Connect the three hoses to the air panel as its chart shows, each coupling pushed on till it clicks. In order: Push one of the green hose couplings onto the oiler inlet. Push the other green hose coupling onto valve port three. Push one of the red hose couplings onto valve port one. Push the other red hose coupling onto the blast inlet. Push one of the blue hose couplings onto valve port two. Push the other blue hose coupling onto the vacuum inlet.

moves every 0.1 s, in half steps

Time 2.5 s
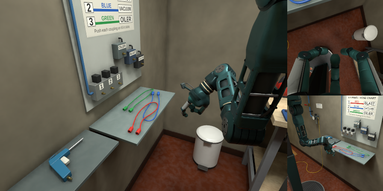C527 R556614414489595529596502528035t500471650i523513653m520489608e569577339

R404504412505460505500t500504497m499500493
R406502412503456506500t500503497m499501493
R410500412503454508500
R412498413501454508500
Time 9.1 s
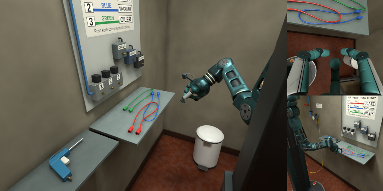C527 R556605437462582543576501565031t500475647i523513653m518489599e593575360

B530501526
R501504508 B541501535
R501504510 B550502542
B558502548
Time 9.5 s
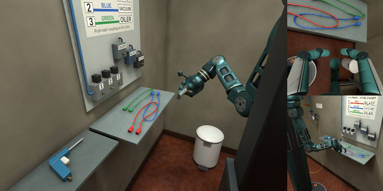C527 R551605449458582540570501571031t500475647i523513653m518489599e595575375

B564503553
B567503555
B569504558
B569504557
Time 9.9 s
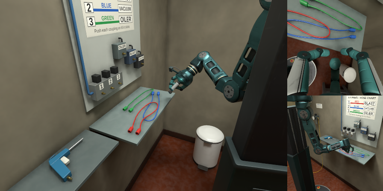C527 R540605468452582532558501582031t500475647i523513653m518489599e595575402

B566504555
B561503550
B556503545
B547502538
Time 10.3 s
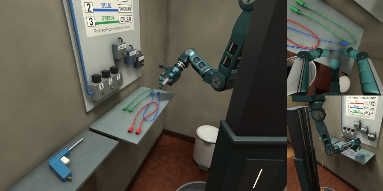C527 R527605485448582524545501590031t500475647i523513653m518489599e592575428

B537501530
B527501521
B516501512
R502498496
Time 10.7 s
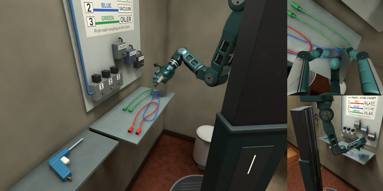C527 R520606492447582521538502592031t500475647i523513653m518489599e589575439

hold
hold
hold
hold
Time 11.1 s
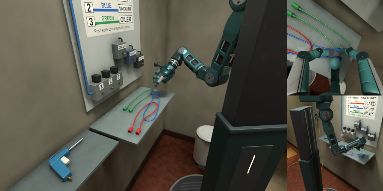C527 R521605491447582521539501592031t500475647i523513653m518489599e589575439

hold
R485500490498494502500 B500500500
R469498472496486503500
R449496453491474505500
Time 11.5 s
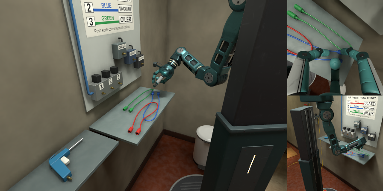C527 R518605489445581518534503594031t500475647i523513653m518489599e588574440

R433496439489466507500
R420496432489462509500
R414496427487460508500
R415498423487460506500
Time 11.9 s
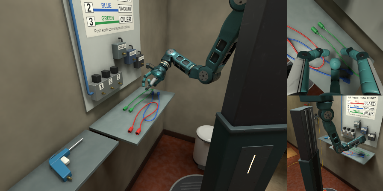C527 R502604475439579496509512599031t500475647i523513653m518489599e580572444

R417504423487460506500
R427518435492466503500
R440528448494474499500
R460532465498484498500
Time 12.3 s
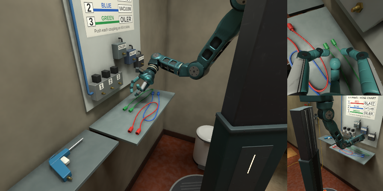C527 R486608460441577476484518597031t500475647i523513653m518489599e568567448

R478528479500492498500
R491518491500498498500
R499510496
hold
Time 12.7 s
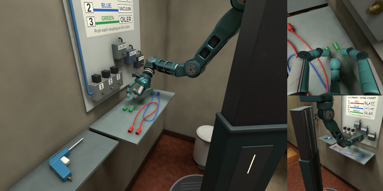C527 R483612457443578474481519596031t500475647i523513653m518489599e565566449

R500502500
hold
hold
hold
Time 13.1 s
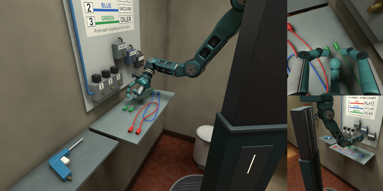C527 R483612457443578474481519596031t500475647i523513653m518489599e565566449

R488512499
R476526497
R468532496500498500500
R468532498
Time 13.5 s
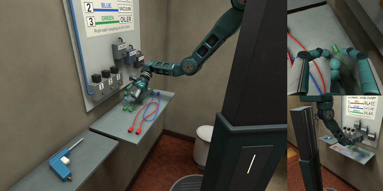C527 R478617456443578473480519596031t500475647i523513653m518489599e561563450

R468530498
R472530499502500500500
R482526500
R494524499
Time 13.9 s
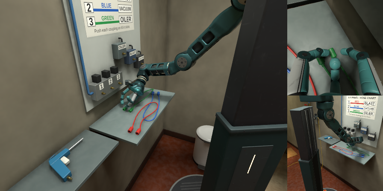C527 R473623456443578474480518596031t500475647i523513653m518489599e554558453

R500524500
R500524500
R500518500
R500510500
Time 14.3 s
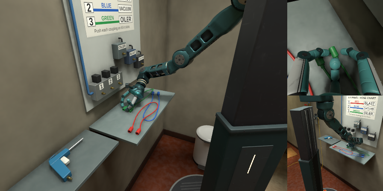C527 R473628456443578474480518596031t500475647i523513653m518489599e551555455

R502506500
Rt500501499
Rt500503496
Rt500501497
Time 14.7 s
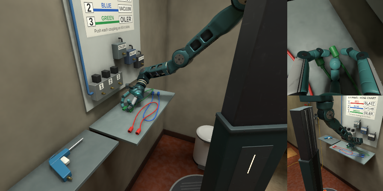C527 R474628456443578474480518596030t500477644i523513653m518489599e550554456

Rt500500497
Rt500500497
Rt500501496
Rt500503496
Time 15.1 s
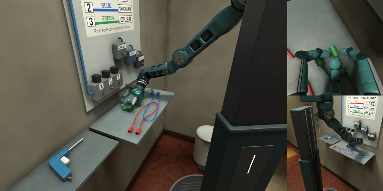C527 R474628456443578474480518596030t500477640i523513653m518489599e550554456

Rt500502501
Rt500499505
hold
Rt500497505
